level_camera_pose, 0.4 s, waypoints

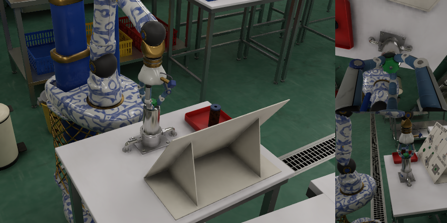R -23 718 1100, 0 100 1, -97 0 -24, 30, tips 0 -22 144, 21 4 144, -18 17 145. Camera 887, 2 56 83, 100 -4 0
R494679525500600501403500476030t500500500i500500500m500500500

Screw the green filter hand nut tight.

R494679525500600501403500477034t500497501i502501500m499500500
